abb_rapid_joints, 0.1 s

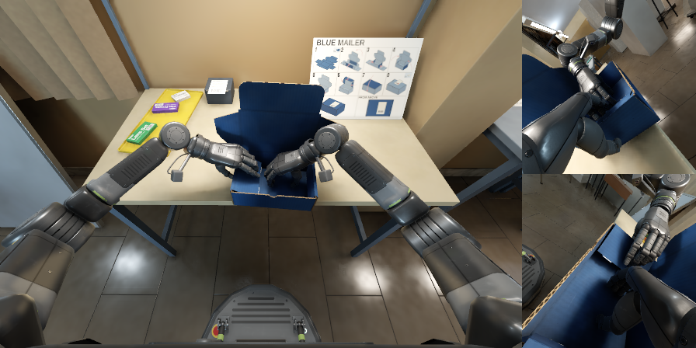R joints 48 28 -46 91 75 -77 -43, 469 -71 797, 0 0 -100, 9 100 0, 54, tips 15 14 124, 21 84 125, 4 81 125, -13 81 122, -27 84 109. L joints 52 36 -52 91 98 -63 -64, 480 67 832, 12 -28 -95, 9 96 -27, 65, tips 16 -17 124, 21 -104 125, 4 -90 125, -12 -84 121, -28 -76 109. Torso joints 254. Base. Head 0 49. Camera 104 1 1335, 60 0 -80, 0 -100 0
T_ROB_R: MoveAbsJ [48.2,28.2,-46.4,91.4,74.7,-76.8,-42.6], vmax, fine, tool0;
T_ROB_R: g_MoveTo 53.6;
T_ROB_R: Set_thumb [14.7,13.8,123.7];
T_ROB_R: Set_index [20.6,84.2,125.0];
T_ROB_R: Set_middle [4.3,80.6,124.6];
T_ROB_R: Set_ring [-12.7,81.3,121.8];
T_ROB_R: Set_little [-27.5,84.1,109.2];
T_ROB_L: MoveAbsJ [52.2,36.2,-52.5,90.5,98.1,-62.6,-64.2], vmax, fine, tool0;
T_ROB_L: g_MoveTo 65.2;
T_ROB_L: Set_thumb [15.5,-17.0,124.3];
T_ROB_L: Set_index [20.8,-103.8,124.9];
T_ROB_L: Set_middle [4.2,-90.5,124.8];
T_ROB_L: Set_ring [-12.3,-83.6,121.0];
T_ROB_L: Set_little [-27.6,-75.9,109.3];
Set_torso [254.5];
Set_base [0.0,0.0,0.0];
Set_head [0.0,48.8];

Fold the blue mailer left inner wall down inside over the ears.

T_ROB_R: MoveAbsJ [47.5,28.3,-46.9,90.8,74.4,-76.5,-43.3], vmax, fine, tool0;
T_ROB_R: Set_thumb [15.1,13.5,124.1];
T_ROB_R: Set_index [21.1,83.0,125.6];
T_ROB_R: Set_middle [4.3,81.1,124.8];
T_ROB_R: Set_ring [-12.7,80.8,121.8];
T_ROB_R: Set_little [-27.5,83.4,109.3];
T_ROB_L: MoveAbsJ [54.3,35.5,-54.4,89.6,95.8,-64.7,-62.0], vmax, fine, tool0;
T_ROB_L: g_MoveTo 61.3;
T_ROB_L: Set_thumb [15.5,-21.1,124.3];
T_ROB_L: Set_index [20.8,-103.3,125.0];
T_ROB_L: Set_middle [4.2,-90.3,124.8];
T_ROB_L: Set_ring [-12.3,-85.1,121.6];
T_ROB_L: Set_little [-27.5,-73.2,109.3];
